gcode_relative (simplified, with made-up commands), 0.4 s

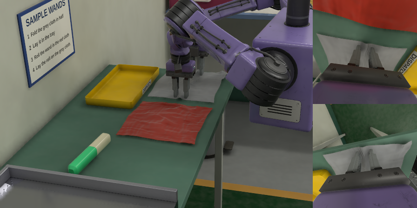R 479 -338 814, 0 -1 -100, -99 -13 0, 27. L 453 -120 814, 0 0 -100, 99 13 0, 27. Base. Camera -203 1374 1559, 41 -80 -43, -90 -43 -4

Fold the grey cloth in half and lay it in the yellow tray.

T1 G91 G1 X12.9 Y1.7 Z0.9 A-0.1 B-0.1 C0.0 S8.9
T2 G91 G1 X12.8 Y1.4 Z0.1 A0.0 B-0.1 C-0.1 S9.0
